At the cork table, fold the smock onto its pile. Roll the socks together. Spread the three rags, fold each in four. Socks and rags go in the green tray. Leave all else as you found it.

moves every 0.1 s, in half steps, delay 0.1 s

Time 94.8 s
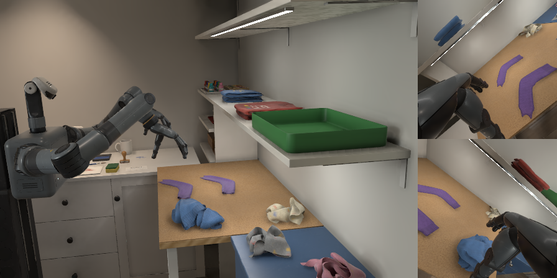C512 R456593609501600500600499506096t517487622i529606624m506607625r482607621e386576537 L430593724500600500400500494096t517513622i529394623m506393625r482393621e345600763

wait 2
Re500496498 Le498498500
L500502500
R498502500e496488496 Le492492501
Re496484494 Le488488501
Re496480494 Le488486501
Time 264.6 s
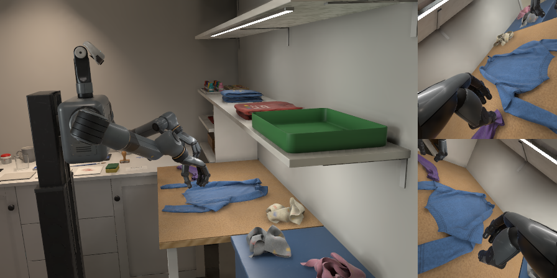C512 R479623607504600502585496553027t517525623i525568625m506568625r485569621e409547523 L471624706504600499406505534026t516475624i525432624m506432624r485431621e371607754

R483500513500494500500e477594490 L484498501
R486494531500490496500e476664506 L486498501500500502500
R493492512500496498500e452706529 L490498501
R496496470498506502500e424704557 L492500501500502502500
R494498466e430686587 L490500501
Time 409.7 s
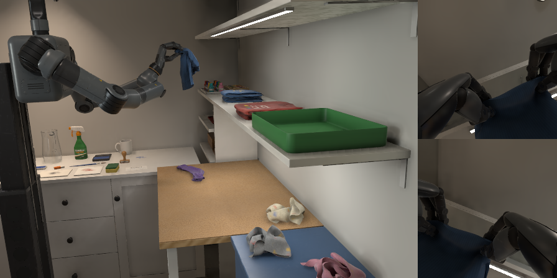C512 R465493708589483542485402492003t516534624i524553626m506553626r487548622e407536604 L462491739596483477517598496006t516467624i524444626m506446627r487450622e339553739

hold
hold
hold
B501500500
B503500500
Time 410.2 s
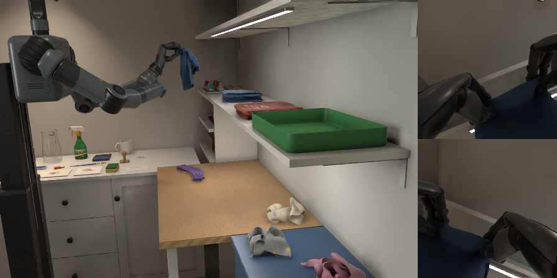C512 R465493708589482542484402492003t516534624i524553626m506553626r487548622e407536604 L462491739596483477517599496006t516467624i524444626m506446627r487450622e339553739

B504500500
B504500500
B505500500
B507500500
B508500500
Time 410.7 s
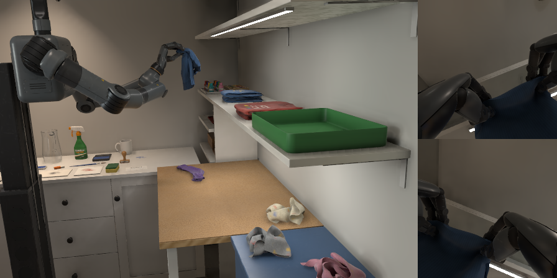C512 R467493708589482542484402492003t516534624i524553626m506553626r487548622e409536604 L464491739596483477517599496006t516467624i524444626m506446627r487450622e341553739

B509500500
B510500500
B510500500
B511500500
B512500500
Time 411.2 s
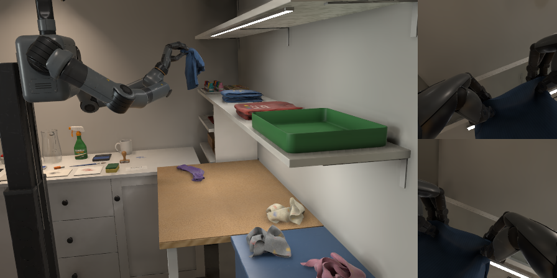C512 R472493709589482542484402492003t516534624i524553626m506553626r487548622e414536605 L469491739596483477517599496006t516467624i524444626m506446627r487450622e346553740

B513500500
B514500499
B515500499
B515500500
B515500500
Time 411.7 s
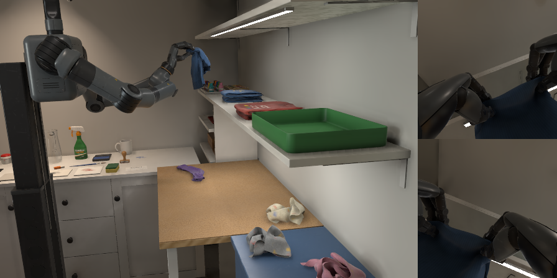C512 R479493710589482542484402492003t516534624i524553626m506553626r487548622e422536605 L476491740596483477517599496006t516467624i524444626m506446627r487450622e353553741

B516500500
B516500500
B516500500
B517500500
L500498498 B517500500
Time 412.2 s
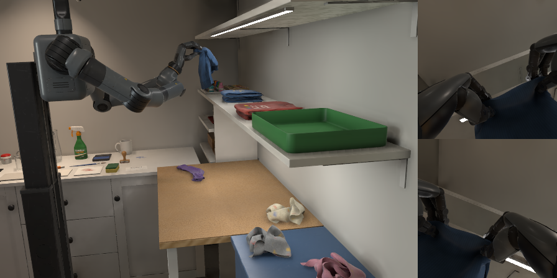C512 R488493711589482542484402492003t516534624i524553626m506553626r487548622e430536607 L485491741596483477517599496006t516467624i524444626m506446627r487450622e362553742

B517500500
B517500500
B517500500
B517500500
B516500500
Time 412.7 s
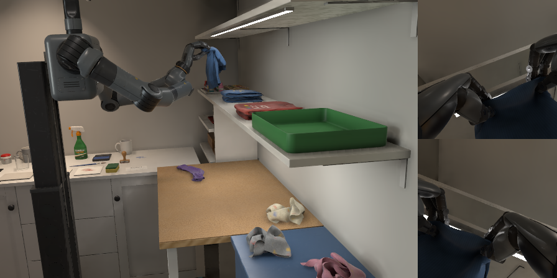C512 R498493712589482542484402492003t516534624i524553626m506553626r487548622e440536608 L495491743596483477517599496006t516467624i524444626m506446627r487450622e371553743

B516500500
B516500500
B515500500
B514500500
B514500500
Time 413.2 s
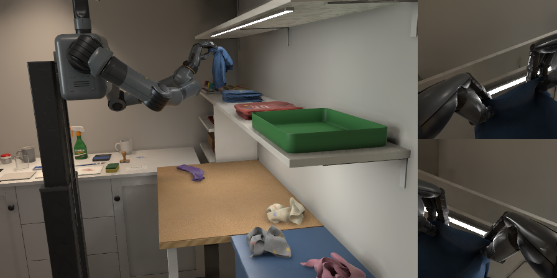C512 R505493713589482542484402492003t516534624i524553626m506553626r487548622e448536609 L503491744596483477517599496006t516467624i524444626m506446627r487450622e380553744

B514500500
B513500500
B512500500
B511500500
B510500500
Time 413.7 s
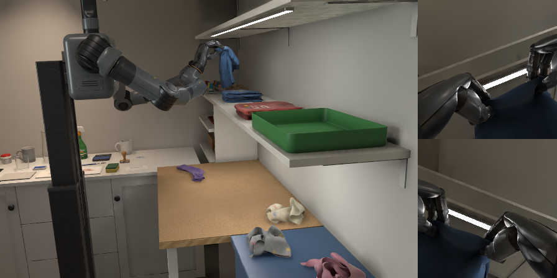C512 R513493714589482542484402492003t516534624i524553626m506553626r487548622e456536610 L510491745596483477517599496006t516467624i524444626m506446627r487450622e387553745

B509500500
B508500500
B507500500
B506500500
B505500500
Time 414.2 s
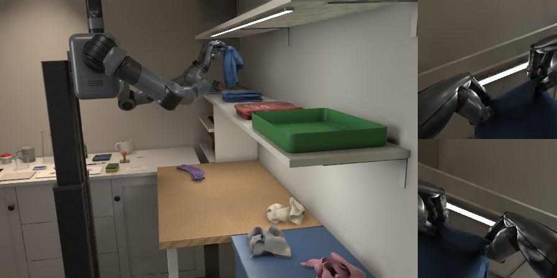C512 R518493715589482542484402492003t516534624i524553626m506553626r487548622e460536611 L515491745596483477517599496006t516467624i524444626m506446627r487450622e392553746

B504500500
B503500500
B502500500
hold
hold
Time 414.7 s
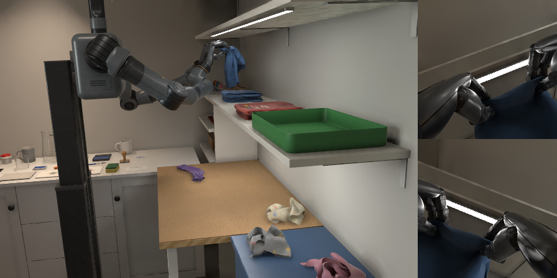C512 R520493715589482542484402492003t516534624i524553626m506553626r487548622e462536611 L517491746596483477517599496006t516467624i524444626m506446627r487450622e394553746

hold
hold
hold
hold
hold
